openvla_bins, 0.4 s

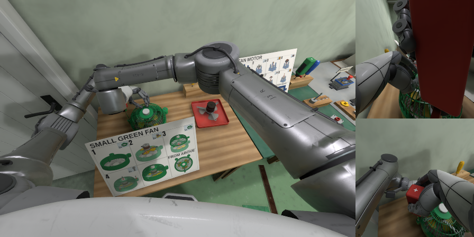R -291 -100 668, -55 23 80, 42 -76 50, 35, tips 14 24 133, 25 75 135, 7 76 135, -11 74 131. L -197 -68 777, 47 79 39, -88 44 16, 18, tips 18 -44 130, 26 -78 137, 7 -77 136, -11 -77 132. Base. Head 5 56. Camera 732, 0 -56 -83

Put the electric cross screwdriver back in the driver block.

128 126 123 128 116 111 49 128 128 128 128 128 128 128 128 128 128 128 128 129 128 128 128 128 128 171 125 145 126 128 126 127 128 124 128 128 124 128 128 128 128 128 128
